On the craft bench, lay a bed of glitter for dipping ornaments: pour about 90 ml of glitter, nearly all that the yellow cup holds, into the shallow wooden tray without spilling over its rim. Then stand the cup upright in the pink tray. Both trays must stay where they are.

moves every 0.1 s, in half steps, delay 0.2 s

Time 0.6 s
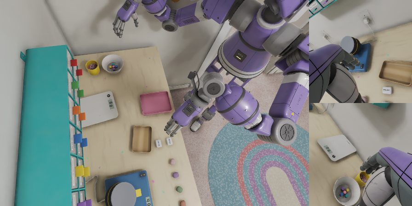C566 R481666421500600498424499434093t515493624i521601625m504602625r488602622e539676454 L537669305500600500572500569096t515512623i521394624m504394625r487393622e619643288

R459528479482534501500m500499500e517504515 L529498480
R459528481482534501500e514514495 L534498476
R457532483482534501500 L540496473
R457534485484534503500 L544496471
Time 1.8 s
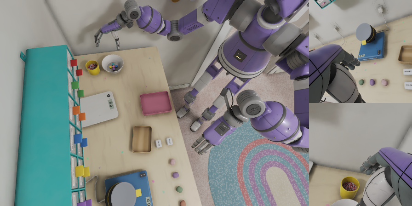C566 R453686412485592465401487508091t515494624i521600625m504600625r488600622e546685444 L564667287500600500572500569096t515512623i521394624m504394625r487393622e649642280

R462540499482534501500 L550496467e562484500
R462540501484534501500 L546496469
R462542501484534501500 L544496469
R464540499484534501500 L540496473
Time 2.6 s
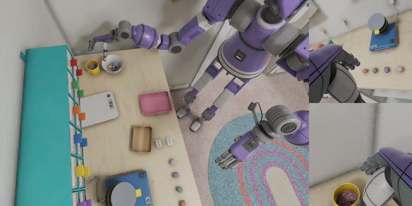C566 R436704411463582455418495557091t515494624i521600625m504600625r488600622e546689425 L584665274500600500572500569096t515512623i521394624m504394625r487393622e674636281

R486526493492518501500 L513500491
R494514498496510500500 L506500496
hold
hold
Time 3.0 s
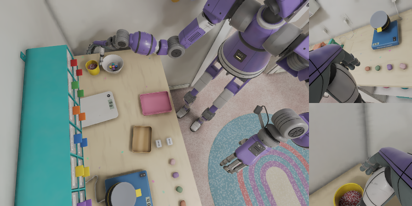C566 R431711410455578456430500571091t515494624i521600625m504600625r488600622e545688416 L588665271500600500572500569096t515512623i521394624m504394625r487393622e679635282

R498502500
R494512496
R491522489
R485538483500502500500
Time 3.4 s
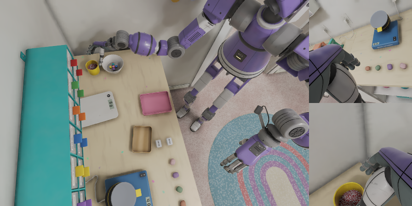C566 R431711410455578456430500572091t515494624i521600625m504600625r488600622e545687416 L588664271500600500572500570096t515512623i521394624m504394625r487393622e679635282

R479548480
R479546480
R483540483
R489530487
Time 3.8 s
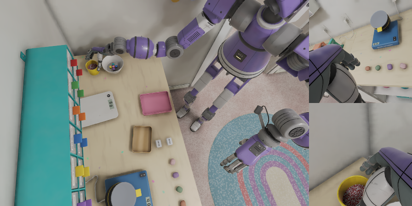C566 R427720406455578457431500572091t515494624i521600625m504600625r488600622e542685414 L588665271500600500572500570096t515512623i521394624m504394625r487393622e679635282

R494518494
R498508498
hold
hold
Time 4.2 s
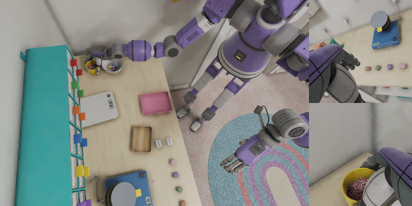C566 R425725404455578457431500572091t515494624i521600625m504600625r488600622e539683413 L588664271500600500572500570096t515512623i521394624m504394625r487393622e679635282

hold
R500500500t500506500i500495500m500495500r500495500
hold
Rt500505500i500496500m500495500r500495500
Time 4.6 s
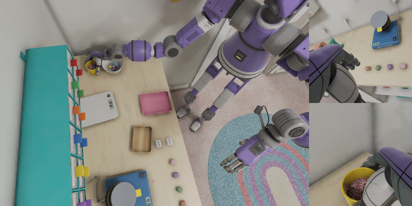C566 R425726404455578457431500572090t515494624i521599625m504600625r488600622e539683413 L588664271500600500572500570096t515512623i521394624m504394625r487393622e679635282

Rt500505500i500495500m500495500r500495500
Rt500505500m500495500r500495500
Rt500505500i500495500m500495500r500495500
Rt500505500i500495500m500495500r500495500
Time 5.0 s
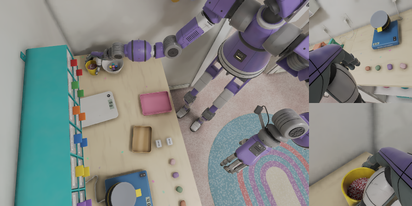C566 R425726404455578457431500572075t515502624i521592625m504592625r488593622e539683412 L588664271500600500572500570096t515512623i521394624m504394625r487393622e679635282

Rt500505500i500495500m500495500r500495500
Rt500505500i500495500m500495500r500495500
Rt500505500i500495500m500495500r500495500
Rt500499500i500495500m500501500r500495500
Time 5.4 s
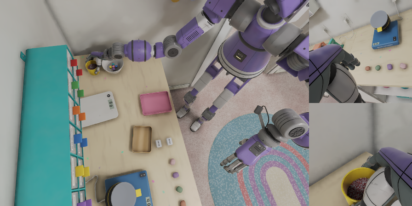C566 R425726404455578457431500572063t515508624i521586625m504587625r488586622e539683412 L588664271500600500572500570096t515512623i521394624m504394625r487393622e679635282

Rt500501500i501500500m500499500r500496500
Rt500509500i500497500m500498500r500499500
Rt500518499i500494499m500495499r500499500
Rt501521498i499490499m500494499r500497500
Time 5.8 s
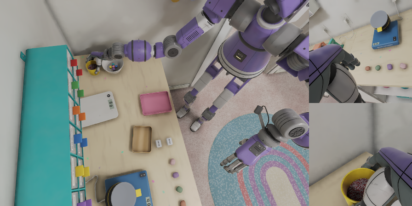C566 R425726404455578457431500572062t515507624i521583626m504586625r488582622e539683412 L588664271500600500572500570096t515512623i521394624m504394625r487393622e679635282

hold
R500494500i500489499m500492499
R500482500t500519498r500496499
R500468498500494500500
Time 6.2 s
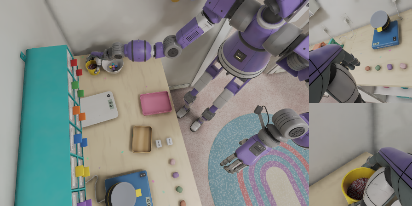C566 R425726404455578457431500572059t516510624i521582625m504585625r487582622e539683412 L588664271500600500572500570096t515512623i521394624m504394625r487393622e679635282

R505452492500486502500
R511446485500476502500
R518446471500468500500
R525456460500464500500
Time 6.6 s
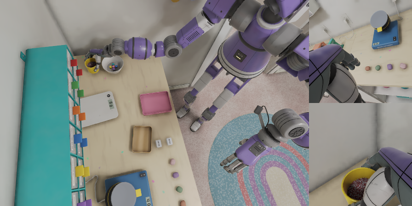C566 R426718402457578453426500567059t516509624i521582625m504585625r487582621e540684413 L588664271500600500572500570096t515512623i521394624m504394625r487393622e679635282

R530464450500460500500
R532472448500460500500
R534478448498462500500
R534484444498460500500
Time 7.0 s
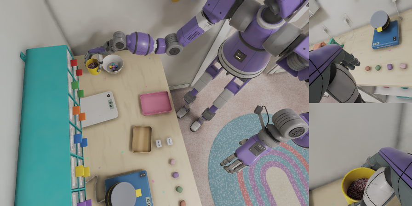C566 R432709393471578444411499545059t516509624i521582625m504585625r487582621e542685418 L588665271500600500572500570096t515512623i521394624m504394625r487393622e679635282

R534486442500460500500t499520498r501496500
R534490444502462504500
R536492444501462508500
R534494446503464508500
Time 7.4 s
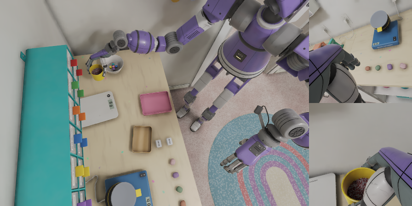C566 R440705380488578438401499517059t516509624i521582625m504585625r487582621e542686422 L588664271500600500572500570096t515512623i521394624m504394625r487393622e679635282

R534494446503466510500
R534496444503466512500t501521497i499489499r500497500
R534498444505464512500
R534498446507464513500
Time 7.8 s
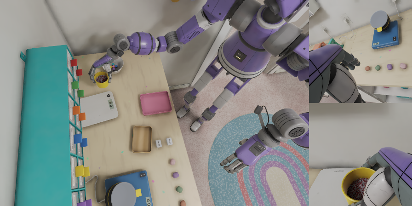C566 R448704368499579439401491490059t515509624i521582625m504585625r488582622e542686423 L588664271500600500572500570096t515512623i521394624m504394625r487393622e679635282

R534498446509464513500
R534498444509466513500
R534500444509466511500
R536502442511466511500
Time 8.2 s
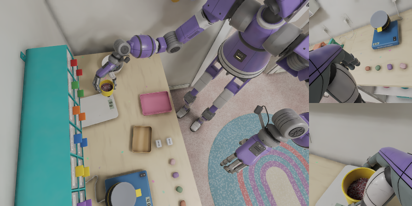C566 R456704356507583445409483463058t516510624i521582625m504585625r487582622e541685422 L588664271500600500572500570096t515512623i521394624m504394625r487393622e679635282

R534500444511466513500
R534502446511468513500
R534502444513468513500
R534502444515468513500
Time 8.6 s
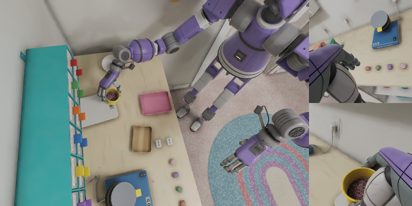C566 R464705344512588455423480439058t516510624i521582625m504585625r487582622e538683419 L588664271500600500572500570096t515512623i521394624m504394625r487393622e679635282

R534502444515468513500
R536504444515468513500
R534506446517470513500
R536508444519470513500
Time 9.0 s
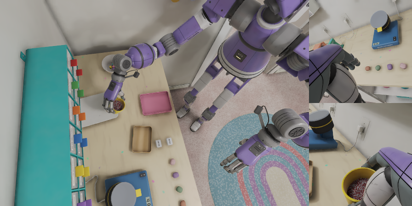C566 R472706332513594468443481420058t516510624i521582625m504585625r487582622e535680413 L588664271500600500572500570096t515512623i521394624m504394625r487393622e679635282

R536508442519470513500
R534508446519472511500
R536508444521472512500
R534510448521474514500
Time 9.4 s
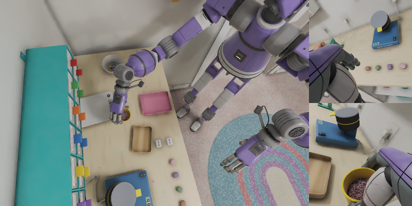C566 R479708321508598485464489407058t516510624i521582625m504585625r487582622e533675404 L588665271500600500572500570096t515512623i521394624m504394625r487393622e679635282

R534512450519476511500
R527510460517480509500
R516506473512486507500
R509502487506494504500
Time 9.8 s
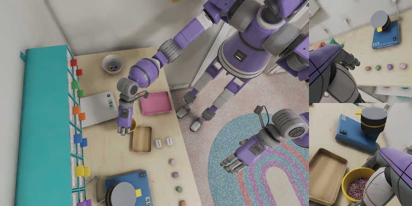C566 R486711310501600501483502401058t516510624i521582625m504585625r487582622e533668392 L588665271500600500572500570096t515512623i521394624m504394625r487393622e679635282

hold
hold
hold
hold
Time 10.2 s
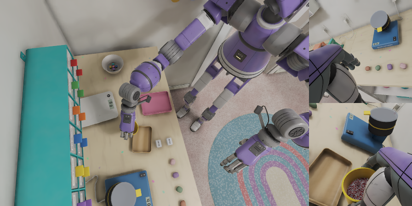C566 R488711308498600506487505401058t516510624i521582625m504585625r487582622e533665388 L588664271500600500572500570096t515512623i521394624m504394625r487393622e679635282

hold
hold
hold
hold
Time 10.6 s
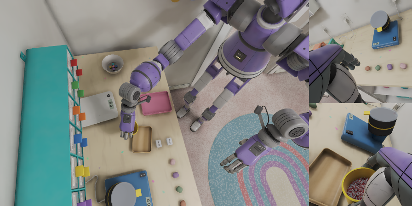C566 R488711308498600506487505401058t516510624i521582625m504585625r487582622e533665388 L588665271500600500572500570096t515512623i521394624m504394625r487393622e679635282

hold
hold
hold
hold
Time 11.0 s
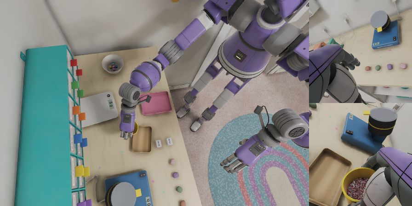C566 R488711308498600505487505401058t516510624i521582625m504585625r487582622e533665388 L588665271500600500572500570096t515512623i521394624m504394625r487393622e679635282

R502500500501500508500
R504502498503500516500
R506502498506500525500
R508502499508498533500
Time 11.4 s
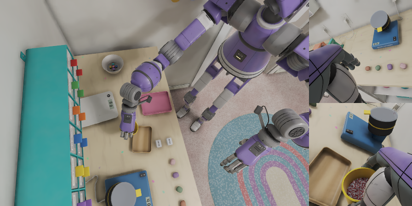C566 R488711308494600506487505401058t516510624i521582625m504585625r487582622e534666388 L588665271500600500572500570096t515512623i521394624m504394625r487393622e679635282

R510506499507498537500
R512508499505500536500
R512506499505500536500
R512508499507500537500
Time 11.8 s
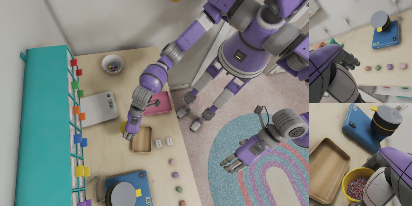C566 R488712308470595511486507401058t516510624i521582625m504585625r487582622e536671391 L588665271500600500572500570096t515512623i521394624m504394625r487393622e679635282

R512510499508500535500
R512510497506500532500
R510508497506500528500
R508506499504500524500
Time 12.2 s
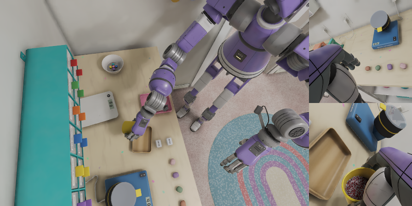C566 R490714308446583516484508402058t516510624i521582625m504585625r487582622e540677394 L588665271500600500572500570096t515512623i521394624m504394625r487393622e679635282

R504504496504500522500
R504506494505500520500
R504506494505500518500
R505504492503500516500
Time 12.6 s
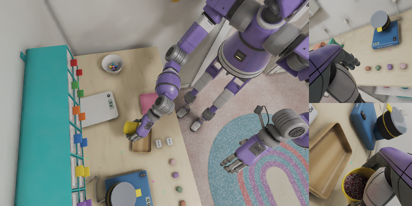C566 R491715307432571519482509402058t516510624i521582625m504585625r487582622e544679394 L588664271500600500572500570096t515512623i521394624m504394625r487393622e679635282

R505502490503500518500
R505502490503500518500
R507504490505500518500
R507502490505500516500
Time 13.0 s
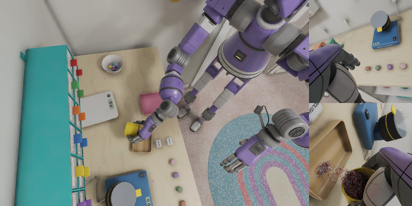C566 R491715306423560521481509402058t516510624i521582625m504585625r487582622e546680392 L588664271500600500572500570096t515512623i521394624m504394625r487393622e679635282

R507502490503500518500
R505500490503500518500
R507502490503500516500
R507500490503500518500
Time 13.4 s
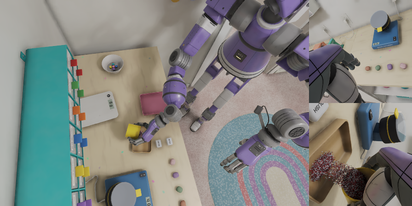C566 R492715303416549522479508403058t516510624i521582625m504585625r487582622e549681390 L588664271500600500572500570096t515512623i521394624m504394625r487393622e679635282

R507502490505498518500
R507502488505498516500
R507502490503500518500
R507502490503500518500
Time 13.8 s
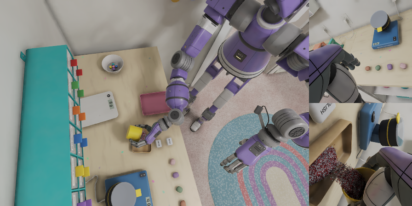C566 R493715301410537523479508403058t516510624i521582625m504585625r487582622e551680387 L588664271500600500572500570096t515512623i521394624m504394625r487393622e679635282

R509502489503500518500
R507498490505500518500
R507490490505500518500e505486480
R505484490503500516500e501484482
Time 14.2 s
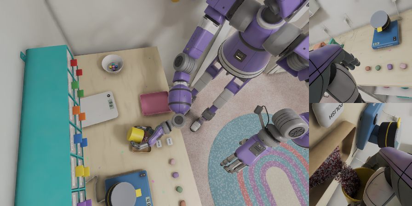C566 R495715299406524524478508403058t516510624i521582625m504585625r487582622e554679383 L588664271500600500572500570096t515512623i521394624m504394625r487393622e679635282

R505484492501500512500e499488486
R504490496501500510500e499492490
R502494498e498496494
Re498498498
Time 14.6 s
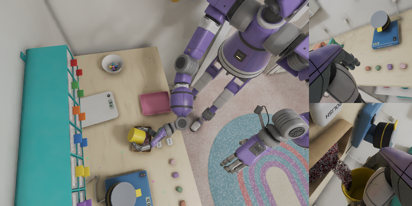C566 R496711297404512524477507403058t516510624i521582625m504585625r487582622e555677379 L588665271500600500572500570096t515512623i521394624m504394625r487393622e679635282

hold
hold
hold
hold
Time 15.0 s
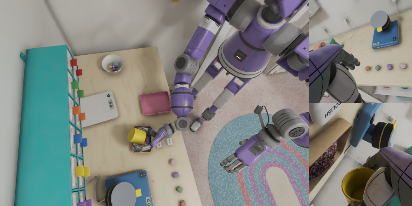C566 R496711297403511524477507403058t516510624i521582625m504585625r487582622e555676378 L588665271500600500572500570096t515512623i521394624m504394625r487393622e679635282

hold
hold
hold
hold
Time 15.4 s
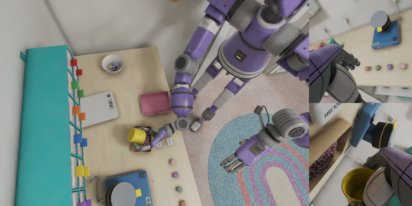C566 R496711297403511524477507403058t516510624i521582625m504585625r487582622e554676378 L588665271500600500572500570096t515512623i521394624m504394625r487393622e679635282

hold
hold
hold
hold
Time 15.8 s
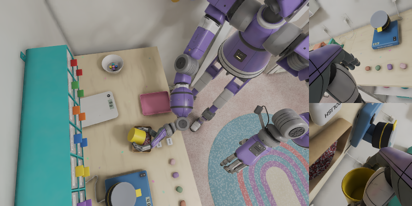C566 R496711297403511524477507403058t516510624i521582625m504585625r487582622e554676379 L588665271500600500572500570096t515512623i521394624m504394625r487393622e679635282

hold
hold
hold
hold
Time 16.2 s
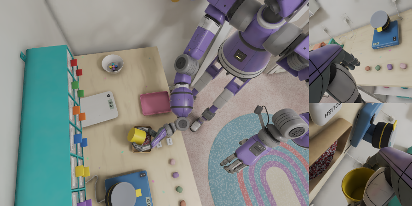C566 R496711297404511524477507403058t516510624i521582625m504585625r487582622e554676379 L588664271500600500572500570096t515512623i521394624m504394625r487393622e679635282

hold
hold
R500496500499500492500
R498492500497500484500e477496510
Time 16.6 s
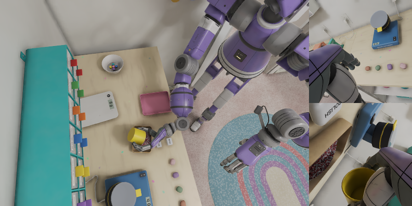C566 R496711297403511524477507403058t516510624i521582625m504585625r487582622e554676379 L588664271500600500572500570096t515512623i521394624m504394625r487393622e679635282

R498488500496500474500e469494516
R498486500494500466500
R498484500493500461500
R498482502493500463500
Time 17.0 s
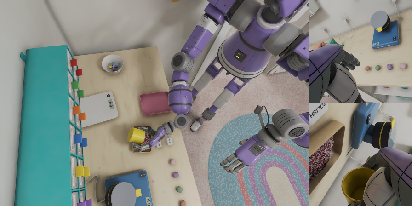C566 R496710297406526524478508403058t516510624i521582625m504585625r487582622e551675381 L588665271500600500572500570096t515512623i521394624m504394625r487393622e679635282

R501476508493502463500
R505472516491502463500
R510474529491502463500
R515478541491504463500
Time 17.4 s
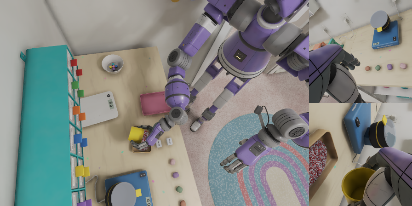C566 R497706298418553522480508402058t516510624i521582625m504585625r487582622e546675385 L588664271500600500572500570096t515512623i521394624m504394625r487393622e679635282

R519480547489504463500
R519486547491504463500
R517490547491504463500
R517492549491504463500e487510543
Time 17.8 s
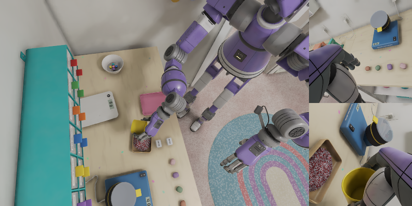C566 R501702307436575518480506402058t516510624i521582625m504585625r487582622e542677393 L588665271500600500572500570096t515512623i521394624m504394625r487393622e679635282

R519494549491504463500e489510543
R517494547491504463500
R517496549491504463500
R517498549491504463500
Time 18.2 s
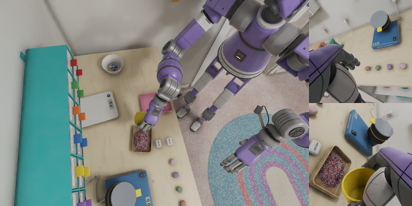C566 R506701317459590512479504402058t516510624i521582625m504585625r487582622e539680403 L588665271500600500572500570096t515512623i521394624m504394625r487393622e679635282

R517500547491504463500
R517500547491504461500
R519504549491504461500
R517506549491504463500
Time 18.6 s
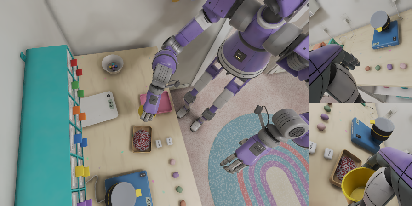C566 R511701327486599505478502403058t516510624i521582625m504585625r487582622e539683412 L588664271500600500572500570096t515512623i521394624m504394625r487393622e679635282

R517510547491502463500
R515512547491502463500
R517518547491504463500
R515522545491504463500
